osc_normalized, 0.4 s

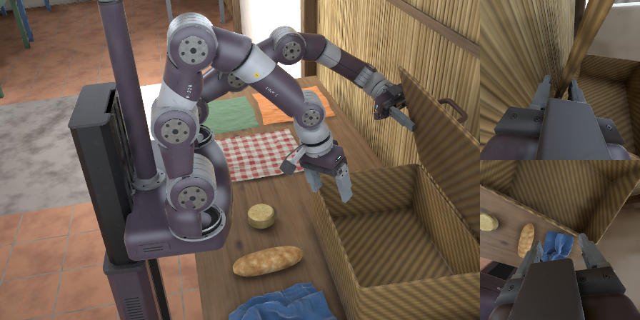R 373 -178 317, 25 2 -97, 62 -77 14, 74. L 675 60 326, 39 -88 -27, -91 -32 -25, 37. Base. Camera 119 -1077 1011, 5 84 -54, 99 -11 -8

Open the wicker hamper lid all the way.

[-0.022, -0.046, -0.173, 0.060, 0.062, -0.268, -0.75, 0.106, 0.006, 0.007, -0.048, 0.147, 0.064, 0.14, 0.000, 0.000, 0.000]
